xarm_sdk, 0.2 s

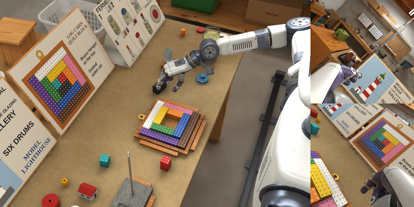R 533 -336 81, 24 21 -95, 80 51 31, 33, tips 15 14 124, 15 80 126, 6 43 74, -10 40 66, -21 39 59. L 454 421 257, 65 -76 -6, -76 -65 -3, 96, tips 15 12 123, 21 -106 124, 4 -106 125, -13 -107 122, -28 -104 102. Base. Camera 197 569 1043, 27 -62 -74, -92 -39 0
right.set_servo_cartesian([533.3, -336.4, 81.1, 161.8, -2.7, 123.5])
right.set_gripper_position(289)
right.move_thumb(15.0, 13.9, 124.3)
right.move_index(15.2, 79.8, 125.6)
right.move_middle(6.0, 43.4, 74.0)
right.move_ring(-9.7, 40.3, 65.9)
right.move_little(-21.2, 39.0, 59.2)
left.set_servo_cartesian([453.6, 421.1, 256.7, -154.8, -86.3, -74.9])
left.set_gripper_position(850)
left.move_thumb(15.0, 12.0, 123.1)
left.move_index(21.1, -105.6, 124.2)
left.move_middle(4.0, -106.2, 125.3)
left.move_ring(-12.6, -106.9, 121.5)
left.move_little(-28.1, -104.4, 102.2)
base.move(0.0, 0.0, 0.0)

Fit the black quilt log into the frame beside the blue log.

right.set_servo_cartesian([551.6, -355.8, 81.2, 164.3, -11.8, 108.3])
right.set_gripper_position(291)
right.move_thumb(15.2, 13.3, 124.3)
right.move_middle(6.0, 43.4, 74.1)
right.move_ring(-9.8, 40.5, 65.2)
right.move_little(-20.9, 39.1, 58.9)
left.set_servo_cartesian([453.6, 421.1, 256.6, -154.8, -86.3, -74.9])
